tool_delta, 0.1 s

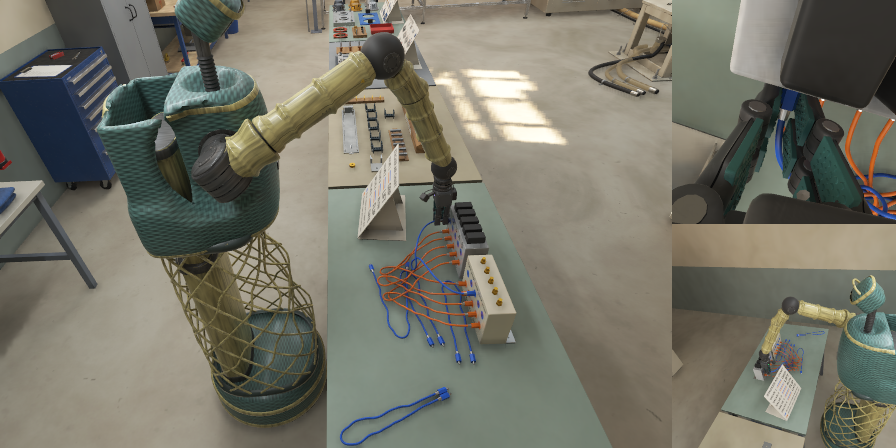R 346 1028 1218, 7 100 0, 1 0 -100, 13. Base. Camera 1141, -3 65 76, 100 5 0

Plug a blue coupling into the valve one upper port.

R507500501500501500491 B500500500
